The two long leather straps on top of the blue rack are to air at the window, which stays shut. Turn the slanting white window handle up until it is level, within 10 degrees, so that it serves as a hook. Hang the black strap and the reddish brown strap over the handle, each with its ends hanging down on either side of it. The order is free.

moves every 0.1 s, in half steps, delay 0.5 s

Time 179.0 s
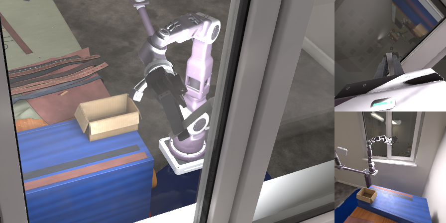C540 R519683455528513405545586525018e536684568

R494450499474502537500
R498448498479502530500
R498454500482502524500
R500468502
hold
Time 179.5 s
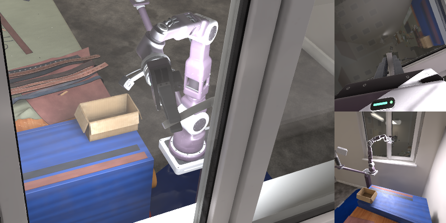C540 R516675454525506403515598510018e534685567

hold
R500486502491500506529
R500500502500500500500
hold
hold
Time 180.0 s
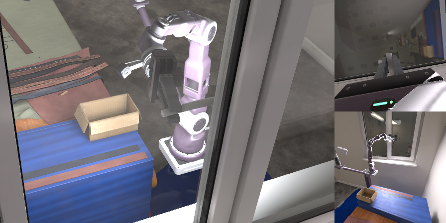C540 R515669453524502403495600500018e534685566

hold
R500504498500500500471
R500504498500500500500
hold
hold
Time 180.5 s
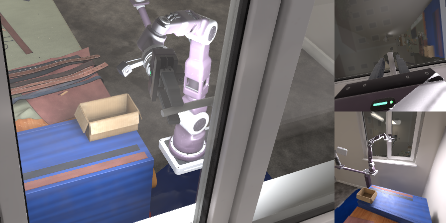C540 R516668454524502403496600501047e534685566

hold
R494502521500500498531
R485506543499500496534
R470518568504500497500
R456536583511500502500
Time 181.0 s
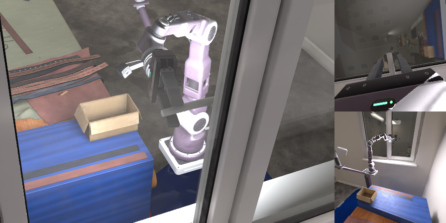C540 R516669453524501403495600500034e534685566

R444562587522500510500
R440574584529502515500
R441588582536502520500
R448604582543500523500
R450608584545500526500
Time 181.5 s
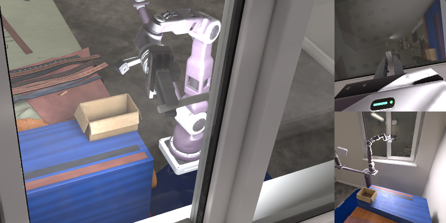C540 R513670460523500403498600500021e537684569

R449610588547500526500
R446614587547502526504
R450606586543500525500
R450602586543500525510
R450594586540502521500
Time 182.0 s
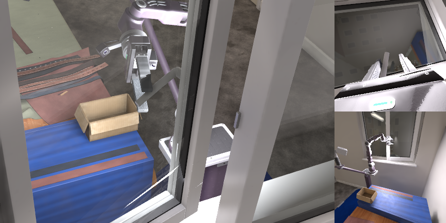C540 R498683481520521404488598519058e538684572

R450592586540504521500
R450592586540504521500
R450592586540504521489
R452592584540504521487
R452594586541502523500
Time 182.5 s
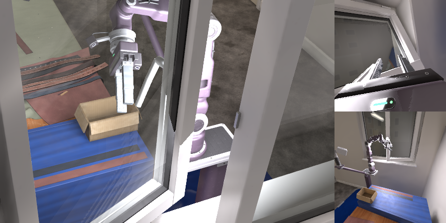C540 R486707502511554417471582550052e537684572

R454594583540502521486
R456594581538504522500
R456596581538504522497
R456596581539504524500
R457596579539504524500
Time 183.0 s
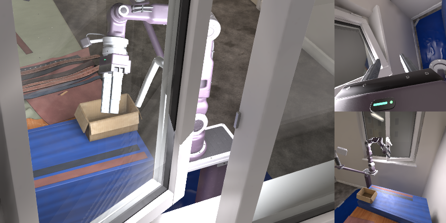C540 R474730523497578438461557573057e537684572

R460598574536504520500
R464598569529502517500
R465600565520502511500
R468602562512502508500
R469606556
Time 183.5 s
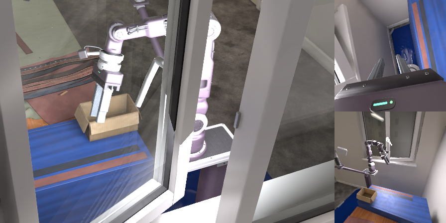C540 R463753542481591464456525586040e537684572

R473608554504500501500
R474610547
R479612542
R482616538
R485614531
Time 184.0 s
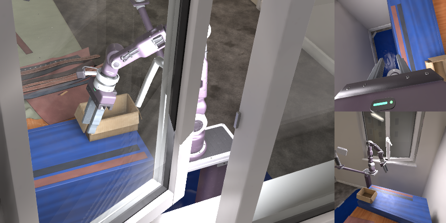C540 R454778559470594483456502590040e529685570

R488602522
R492584514
R495556509
R499532504
hold
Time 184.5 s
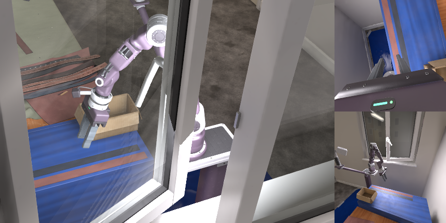C540 R449805570470594484456501590040e502691572

hold
R500500500
hold
hold
R502480498
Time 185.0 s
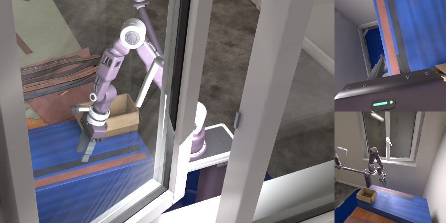C540 R447823574470594485456500590040e486702583

R503456493500500500503
R508426486
R509406482497502494504
R514392473492506487500
R517388471488508478500
R522386466485510470500
R526388465483512464503
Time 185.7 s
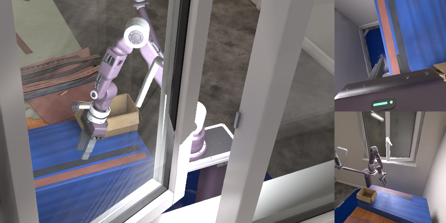C540 R447818573470594485456500590040e489699580

R528386461483512462500
R529388458481512463500
R528388454481512463500
R530390452479512463503
R532390452479512463500
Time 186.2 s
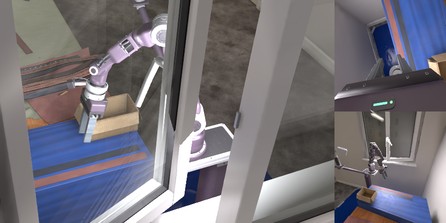C540 R451791566483596478463515592047e509689569

R532390450479512461500
R531390446479510461500
R531394446479510463503
R528412454482508469500
R522434466486508476500
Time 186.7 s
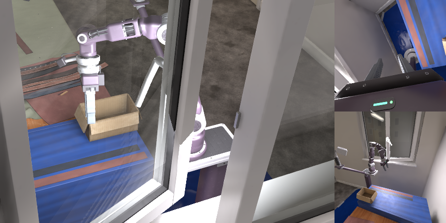C540 R458763555509593464481537591050e512688569

R517446469488506480500e484506511
R515450471488506480500e485506529
R517446469488506480500e484506549
R519444468488506480500e486508557
R521440468488506480500e485510553
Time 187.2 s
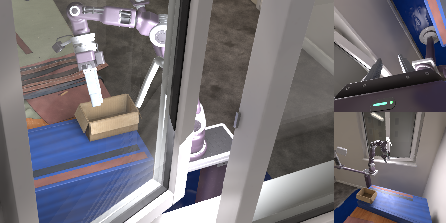C540 R465738544529581450501552585053e507690569

R520436464486508478503e482512546
R526420453483510473500e478514536
R533404443480512467504e479512520
R537394436479512463500e485508505
R538394430479512463506
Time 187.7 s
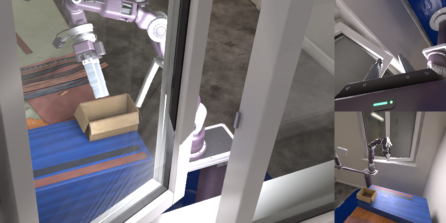C540 R469725536538572442514558580053e504691577

R542398428479512463500
R542406428480510467500
R539424434485508474500
R531442444489506484500
R522464462
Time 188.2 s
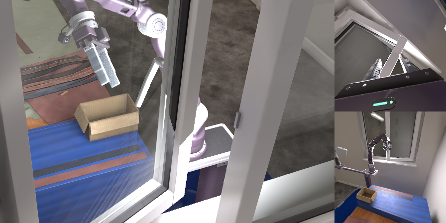C540 R477704523547553430536561570059e500693583

R511480480495502497500
R505492491
R500496498498500498500
hold
hold
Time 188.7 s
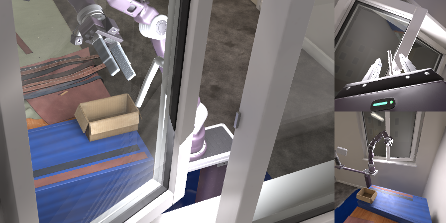C540 R486685508551534421553560561059e502692579

R502502498500500500497
R510508488504500497500
R522514474505500495500
R535522457509502492500
R543528448511502492488
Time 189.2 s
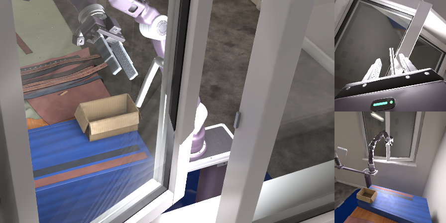C540 R487684506551533421554560559059e502692578

R543528446509502494500
R538524451506500497496
R528520463
R519514472
R510508486500502500500
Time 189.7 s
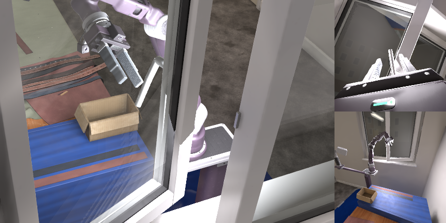C540 R492687500553534422556555562046e506690577

hold
hold
R498498500500500500460
hold
R500500500
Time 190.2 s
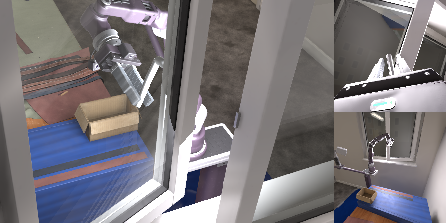C540 R499692490554535423557552563040e512688573

hold
hold
hold
hold
hold
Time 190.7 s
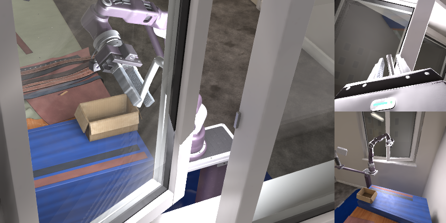C540 R499692490553535423558552563040e512688573

R500500500
R498498498497500505500
R495494495491500508500
R490490490484500515500
R485484482477500520500
R480476477470502526500
R477472476466502528500
R477466474463504531500
R477462474461504531500
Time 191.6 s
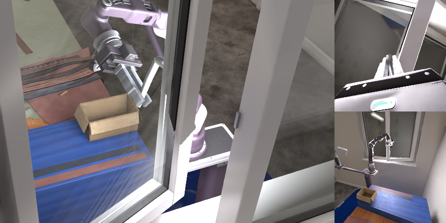C540 R499692489553535423558552563017e512688573

R481460475461504531500
R486458476461504531500
R492456475463504531500
R499456474463506531500
R505454473463508531500
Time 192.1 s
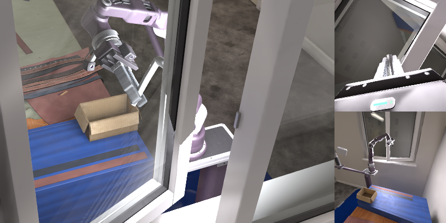C540 R496689486549529418546572553018e512688573

R510454474464510529500
R514456475466508528500
R516460477470508526500
R520452478472508525500
R522454478474508523500
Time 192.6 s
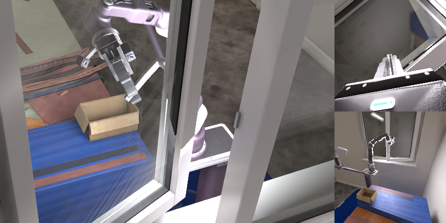C540 R494682481542518411527591531018e514687573

R530462474479510520500
R539474467484514513500e577496466
R544480460488516510500
R547484455491516508500
R543486456493516505500
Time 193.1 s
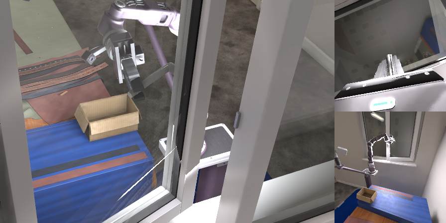C540 R496674475532506406508599509018e524685571

R539490458494514503500
R532490464494512503500
R529490468495510505500
R526490473495508505500
R520490478495506505500
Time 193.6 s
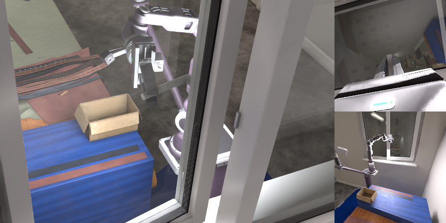C540 R504670466519501402499600501017e541685563

R517490483495504505500
R516490485495502505500
R512490490495502505500
R511490492
R508490497
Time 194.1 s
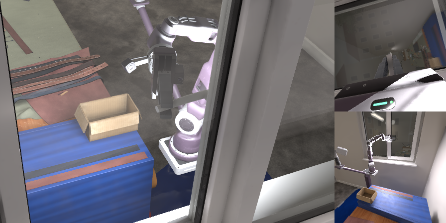C540 R511670456507501400500600501017e554687558

R508490499495498505500
hold
hold
R506492497
R504500497495498505533
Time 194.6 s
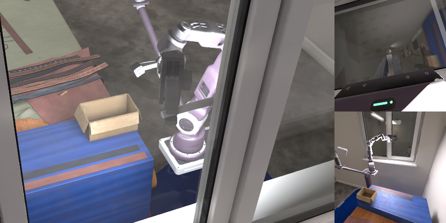C540 R514670452502501400500600501017e557689555

hold
hold
hold
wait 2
R499502504
R498502523500500500500e511502504
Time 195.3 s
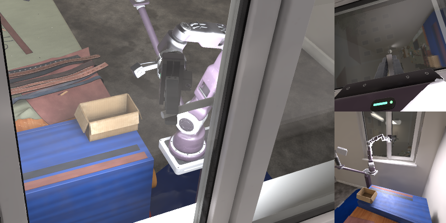C540 R514670452502500400500600500019e558689555

R496502545502500498506e519504513
R491510573506500499500e522502522
R480524591510498500500e517500527
R464548594519498507500e500496522
R448566586528498511500e478492516
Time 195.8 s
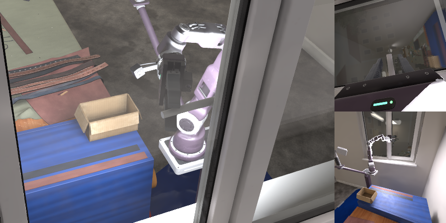C540 R514670453503499400498600499050e557689556

R440580584535498514500e467488510
R438586584537498516500
R440588584540498517500
R442588584542498517500
R444590585542498517500
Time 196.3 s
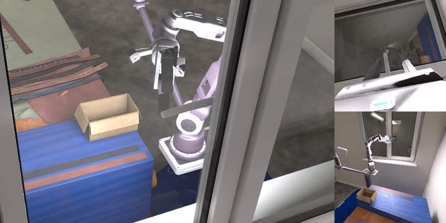C540 R509676472503507400496600507056e562689560

R444590585542500517500
R444592585542500517500
R444592585542500517500
R446592585542498517500
R446594587542498519500
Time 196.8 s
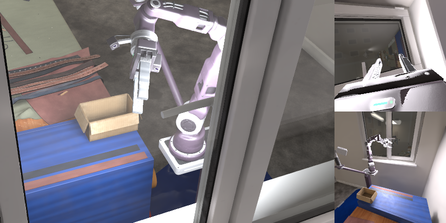C540 R495696492501537407482591537056e554687563

R448594584542500519500
R448594584542500519497
R450594582542500517500
R450596584542500517488
R450598582542500519500
